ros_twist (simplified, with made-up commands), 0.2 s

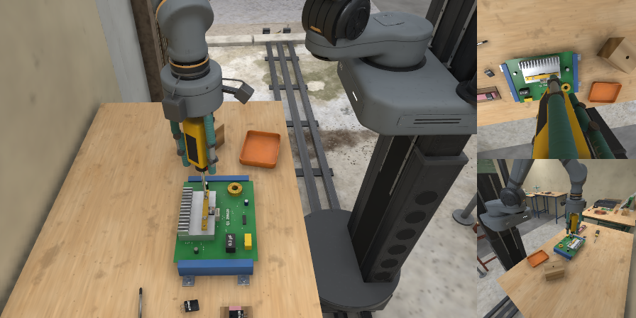R 483 223 176, -2 -1 -100, 58 -82 -1, 51. Base. Camera 418 735 657, -1 -73 -69, -100 2 0

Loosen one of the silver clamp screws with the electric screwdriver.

twist: {linear: {x: -0.002, y: -0.004, z: -0.030}, angular: {x: 0.00, y: 0.00, z: 0.00}}
gripper: {position: 0.042}
cmd_vel: {linear: {x: 0.000, y: 0.000}, angular: {z: 0.00}}
